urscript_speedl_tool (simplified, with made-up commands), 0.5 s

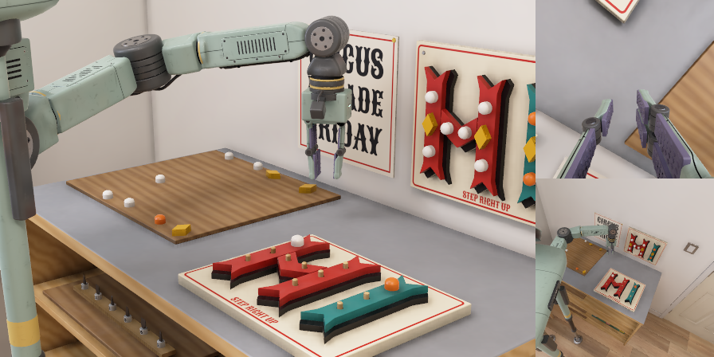R 105 448 1498, 0 100 -1, -96 0 29, 30. Base. Camera 556, 0 30 95, 100 1 0

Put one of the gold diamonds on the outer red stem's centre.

speedl(in_tool([-0.209, 0.111, 0.029, 0.01, -0.01, 0.46]), a=5)
rq_move(191)
set_base([0.000, 0.000, 0.000])
